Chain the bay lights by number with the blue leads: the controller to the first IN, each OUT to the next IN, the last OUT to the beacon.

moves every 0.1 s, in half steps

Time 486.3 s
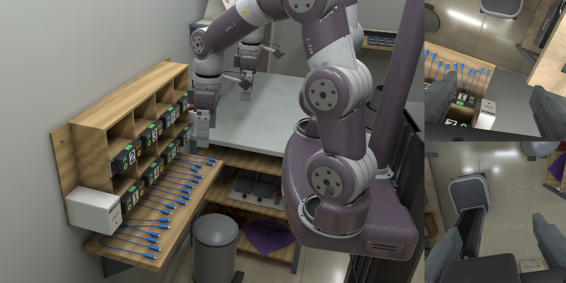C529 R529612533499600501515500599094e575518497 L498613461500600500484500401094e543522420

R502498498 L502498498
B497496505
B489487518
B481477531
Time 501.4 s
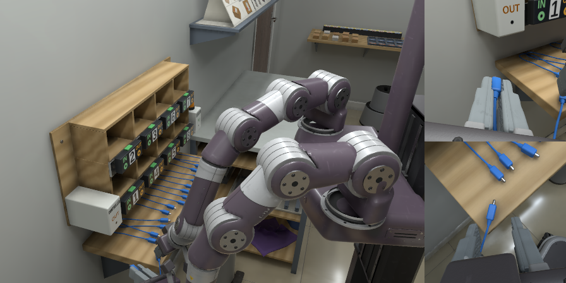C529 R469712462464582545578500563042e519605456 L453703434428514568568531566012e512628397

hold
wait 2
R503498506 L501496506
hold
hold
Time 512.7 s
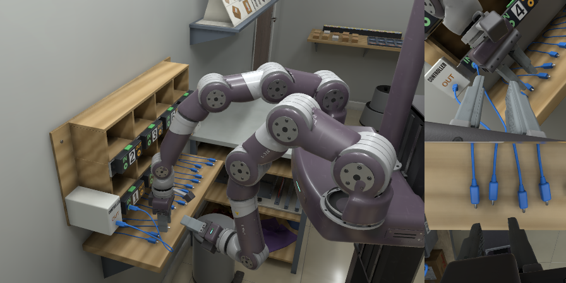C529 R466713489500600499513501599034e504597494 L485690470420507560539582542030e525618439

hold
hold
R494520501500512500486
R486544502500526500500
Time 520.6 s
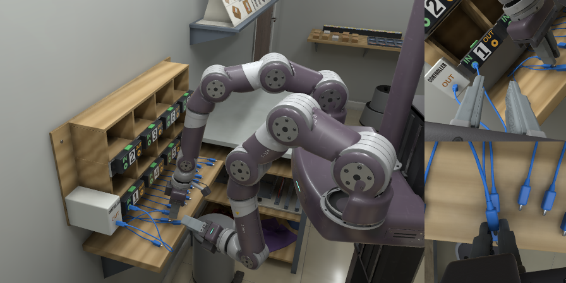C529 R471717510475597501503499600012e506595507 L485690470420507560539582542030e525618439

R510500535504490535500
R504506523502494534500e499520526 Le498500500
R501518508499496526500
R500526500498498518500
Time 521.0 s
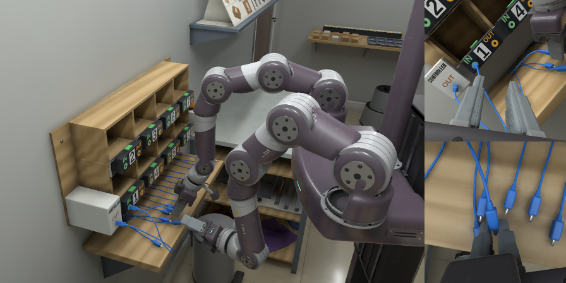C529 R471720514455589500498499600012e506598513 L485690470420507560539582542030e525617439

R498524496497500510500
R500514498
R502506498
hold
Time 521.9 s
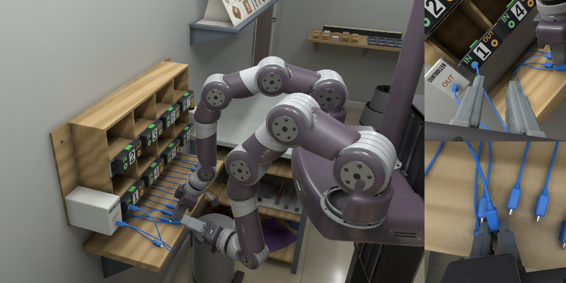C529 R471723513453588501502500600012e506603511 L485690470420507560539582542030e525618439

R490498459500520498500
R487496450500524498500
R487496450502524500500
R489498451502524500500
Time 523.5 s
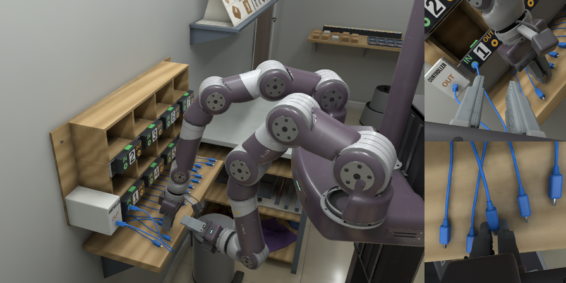C529 R466722499481598499531507595012e505602500 L485690470420507560539582542030e525618439

R505502507501500470500
R506498503500500478500
R506498501500500486500
R504498498501500492500
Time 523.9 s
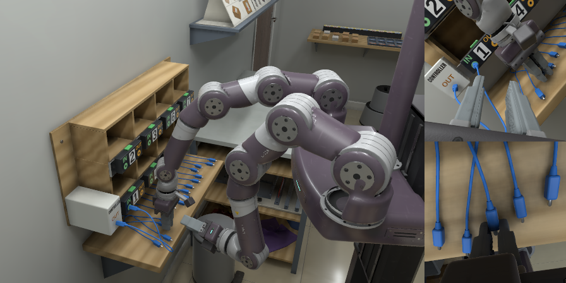C529 R466723500499600500531501595012e504606501 L485690470420507560539582542030e525618439

hold
hold
hold
R502502498
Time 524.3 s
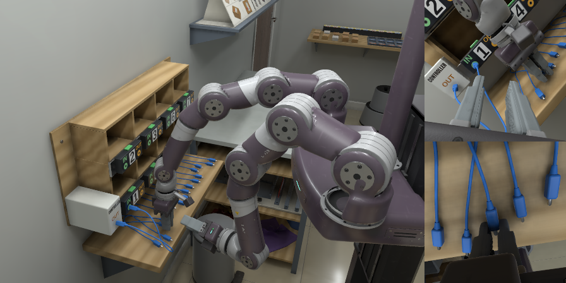C529 R466723500500600500531500595012e504606501 L485690470420507560539582542030e525618439

R504508500
R504512500
R504510498500500500510
R502504498500500500509
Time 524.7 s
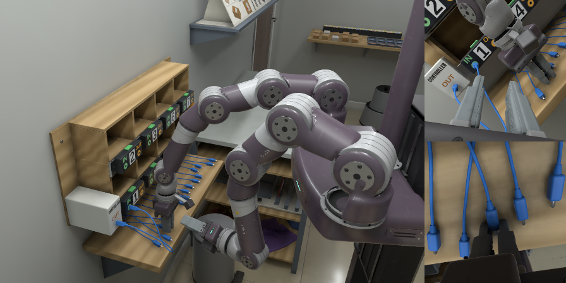C529 R467725500500600500531500595022e504609501 L485690470420507560539582542030e525618439

hold
hold
hold
R502488500
R502476498
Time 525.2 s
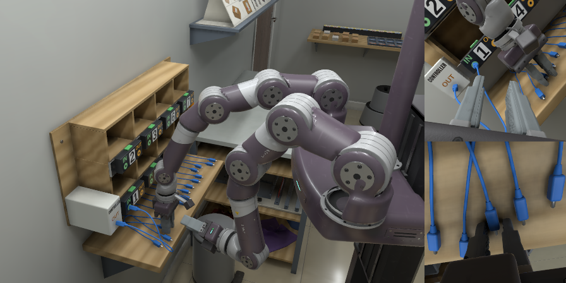C529 R467725500500600500531500595021e504608501 L485690470420507560539582542030e525618439

R505460487500506500500
R511448471500514500513
R517452450500526500500
R523468436500532500500
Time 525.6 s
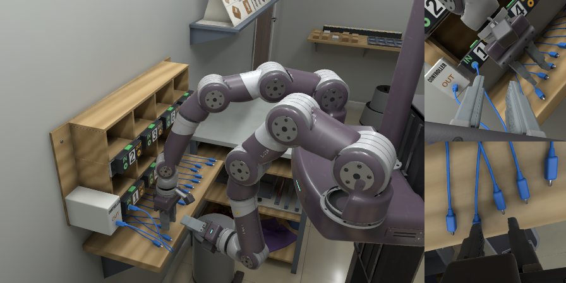C529 R468716494499600500541500591034e504598497 L485690470420507560539582542030e525618439

R520484442500528500500
R514494461500520500500
R508498481
hold
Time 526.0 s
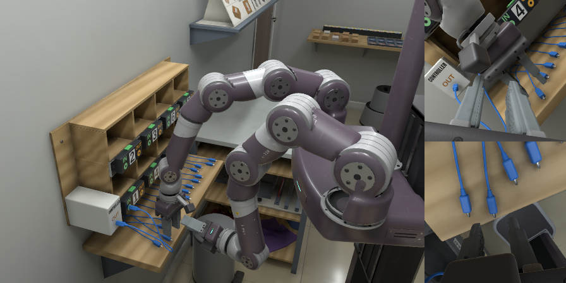C529 R471714485499600500554500584034e505595491 L485690470420507560539582542030e525618439

hold
hold
R502520500500502500487
R502540498
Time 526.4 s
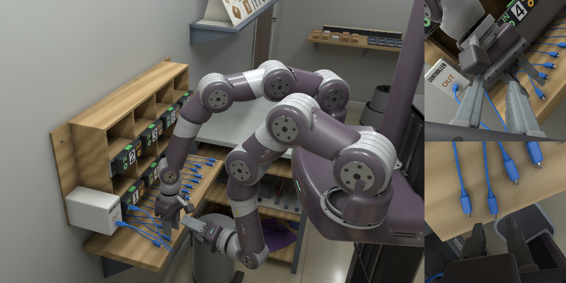C529 R471715485500600500555500584021e505597491 L485690470420508560539582542029e525618439

R502550498
R502556502
R501552506
R503542506512502503479
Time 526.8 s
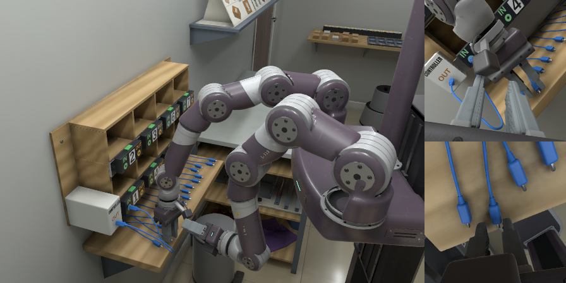C529 R470723485502600494557504582021e505605493 L486692468420511559541581541029e525618439

R508524499
R510518497
hold
hold
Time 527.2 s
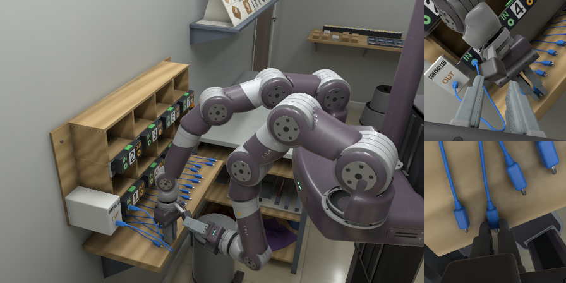C529 R470723486502600494557504582012e505607493 L487690469420508559539582542030e525618439

hold
hold
hold
R510512497 L497494492
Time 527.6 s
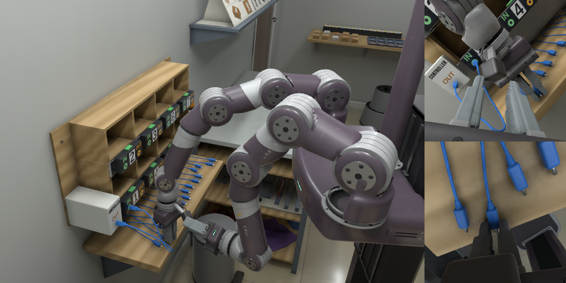C529 R470723486502600495555503583012e505607493 L487691469420508559539582542030e525618439

R510506497512500505518 L505494472
R510500497506498503500 L515498457
R504490498 L521498456
R502480500 L515496473
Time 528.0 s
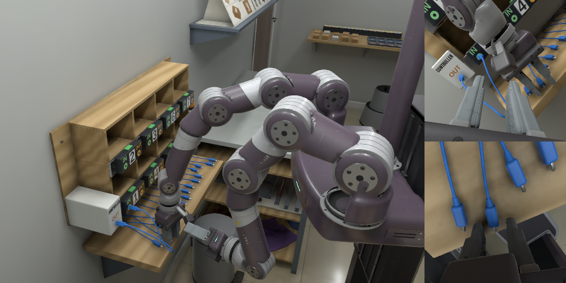C529 R471723485501600500555500583030e505605491 L488690461420508560539582542030e523619432

R502480500
R502482500 L504498500
R502484500
R502490500
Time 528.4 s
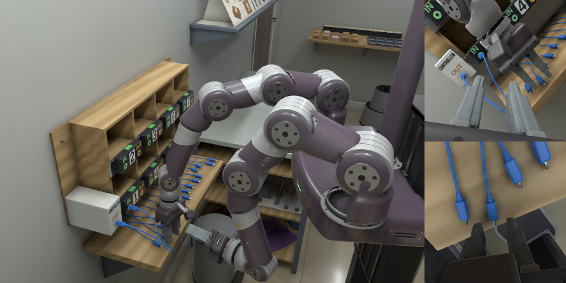C529 R471720485500600500555500584030e505601491 L489690460420507560539582542030e523619431

hold
hold
R500508500500502500491
R500518500
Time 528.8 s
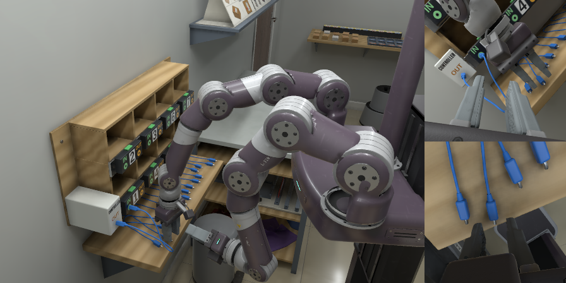C529 R471720485500600500555500583028e505602491 L489690460420507560539582542030e523619431

R500524500
R500522498502502502500
R500516498
R500510500
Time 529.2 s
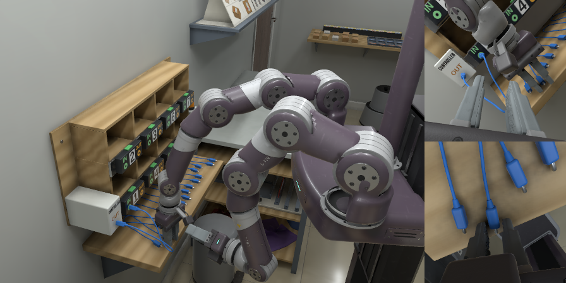C529 R471725485500600501556500583021e505607490 L489690460420507560539582542030e523619431

hold
R502500500
R502500500500500500479
hold
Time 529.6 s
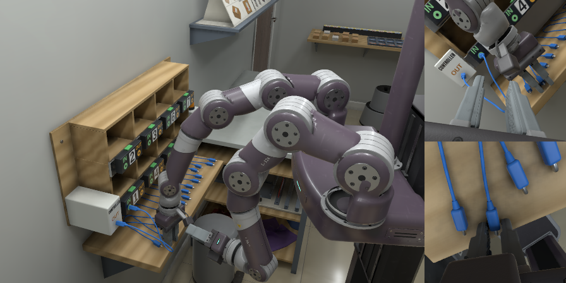C529 R471725485499600500556500583012e505608490 L489690460420507560539582542030e523619431

hold
hold
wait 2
R502488500
R502476500500498500500
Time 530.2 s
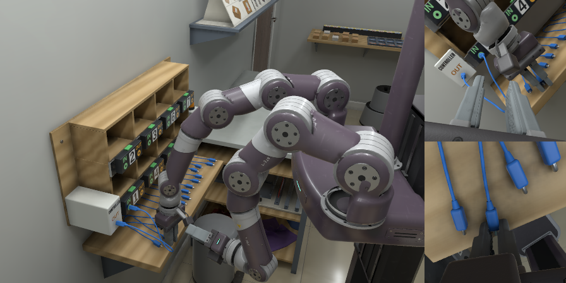C529 R471725485500600500556500583012e505607490 L489690460420507560539582542030e523619431

R502468500500488500500
R502470502500474500500
R499482506500452498500
R499494508498432498500
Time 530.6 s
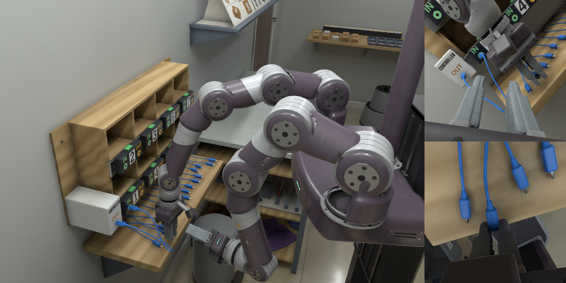C529 R471719486500600500539500592012e505601491 L489690460420507560539582542030e523619431

R499498508498420500500
R501498508500418500500
R499498508500418500500
R500498504500424500500
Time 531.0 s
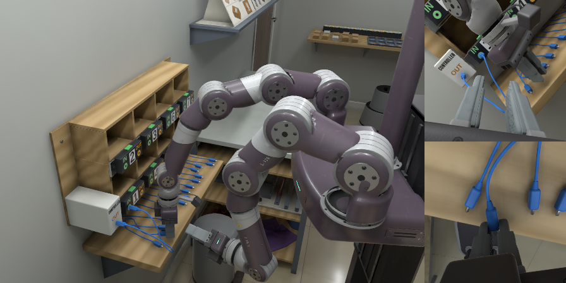C529 R470719488500600500480500598012e505602492 L489690460420507560539582542030e523619431

R502498502500442500500
R502498500500462500500
R502498500500482500500
hold
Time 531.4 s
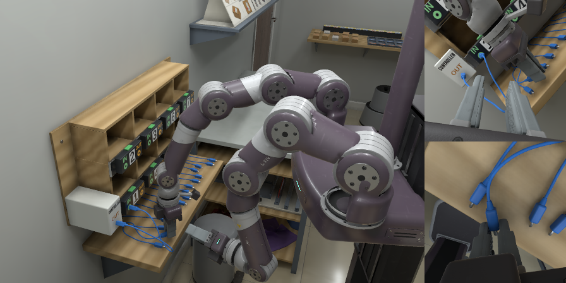C529 R470719488500600500451500587012e505602492 L489690460420507560539582542030e523619431

hold
R502496498
R502488498
R502476500500498502500
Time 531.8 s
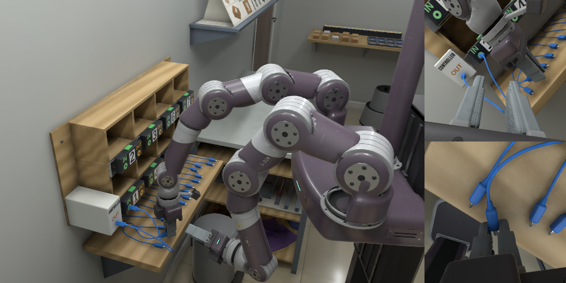C529 R470719488500600500451500587012e505601492 L489690460420507560539582542030e523619431

R502458502499490506500
R500446502499478512500
R500450504499462524500
R497460508503450532500
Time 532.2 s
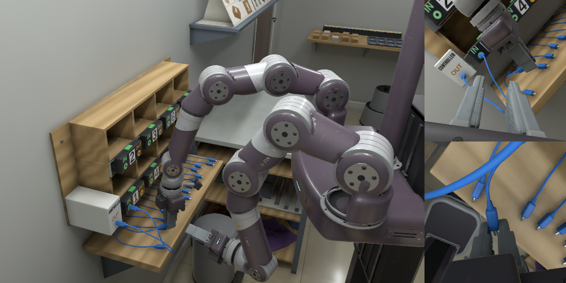C529 R469709488490599499438495578012e506589493 L489690460420507560539582542030e523619431

R497474508503452532500
R500484502501460526500
R500490502500464522500
R498490502501462526500
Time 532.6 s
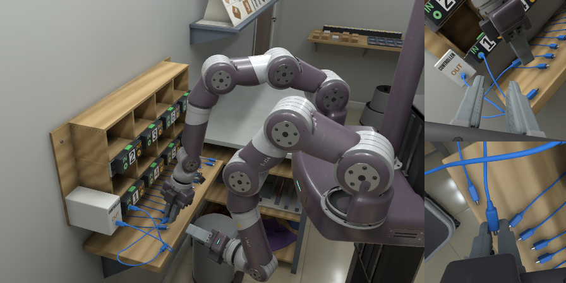C529 R469705489470595494419478555012e507584495 L489690460420507560539582542030e523619431

R500488502500452536500
R500484502497442546500 L502500502498500500500
R502482500497438550500 L499500510
R500480500501440550500 L495502524
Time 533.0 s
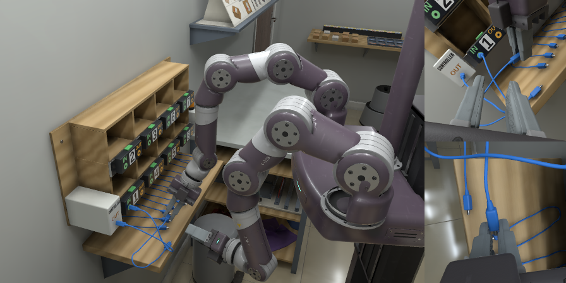C529 R468703490451585480414456525012e508586503 L489690460420508560539582541030e523618432

R502482500505442545500 L492506539
R504484500508442539500 L490510553
R504486498509444533500 L489512561
R504490496509446531500 L487512563
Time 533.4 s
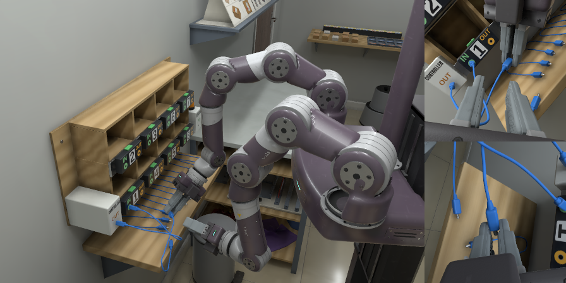C529 R469699490440569459429431487012e510591514 L487692470420508560539582541030e526620441

R505494494509448531500 L488512559
R505496494507454529500 L490508553
R502496496506468523500 L494506538
R502496496502482514500 L498504522
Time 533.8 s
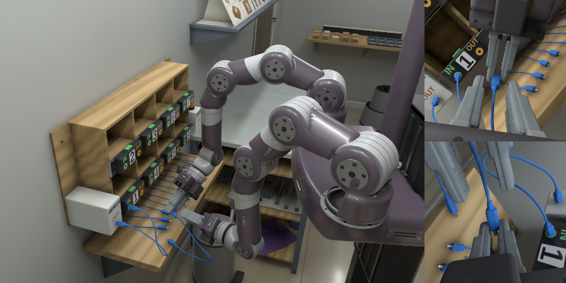C529 R469699489444559442457419460012e511596521 L484695483420508560539582541030e530621449

R500496496501492506500 L501502508
L500498500
hold
hold
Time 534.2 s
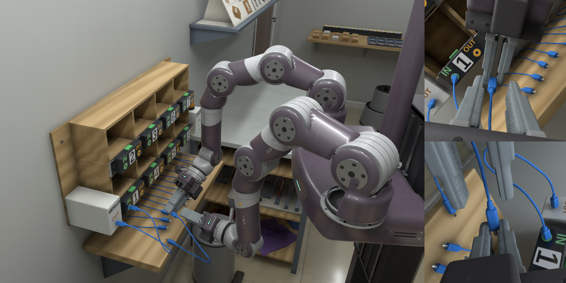C529 R469698489445558440460418458012e511597522 L483695484420508560539582541030e530622449

hold
hold
hold
hold
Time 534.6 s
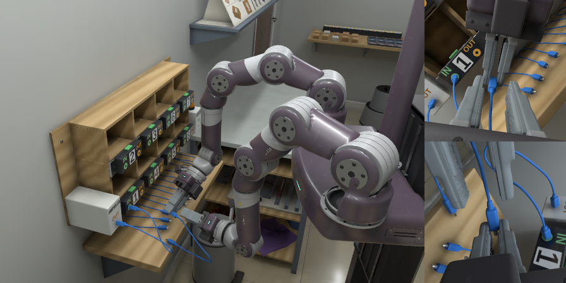C529 R469698489445558440460418458012e511597522 L483695484420508560539582541030e530622449

L486502502
L469508505502498498492
L463512506
L465510506
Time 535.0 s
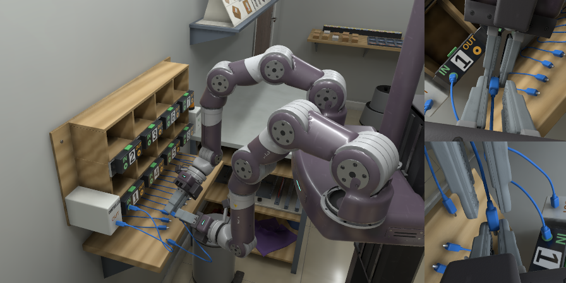C529 R469698489444558440460418458012e511597522 L478697486420508559539582542022e529624448

L477506504
L492502503
hold
hold
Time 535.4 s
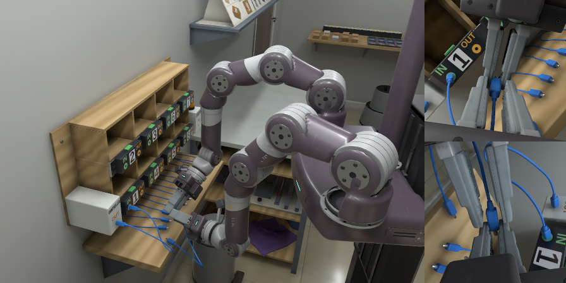C529 R469698489444558440460418458012e511597522 L474698487420508559539582542022e527625448

L502498498500500500478
R502498498 L502498498
hold
hold
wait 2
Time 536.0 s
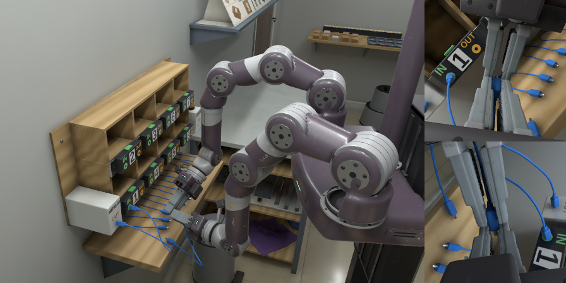C529 R469698489445558440460418458012e511597522 L474698487420508559540582542012e527625448

R502498498500500502516
hold
R502498498500500500500
hold
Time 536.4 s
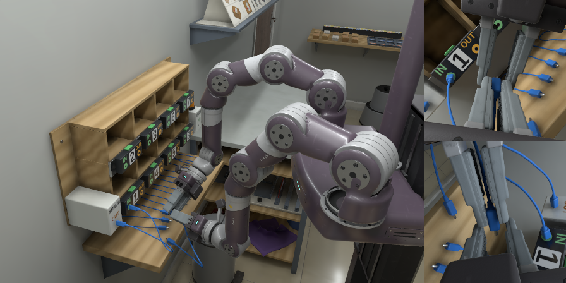C529 R469698489444557440461418458028e511597522 L474698487420508559540582542012e527625448

R502494504
R500488516504502502500
R499486530504510500500 L499498490502500496500
R502486538503522492500 L490500477507500493500
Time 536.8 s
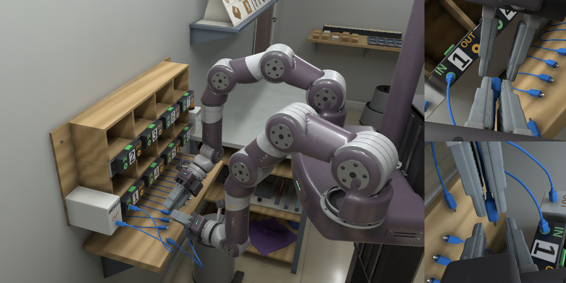C529 R469697493442558443460419458028e512595524 L474698486420509559540581543012e527624447

R503490543500544480500 L477504455516502486500
R505498543494570465500 L463508432525502476500
R507504531486590460500 L455510411531504469500
R510508517482600464500 L450510402534504467500
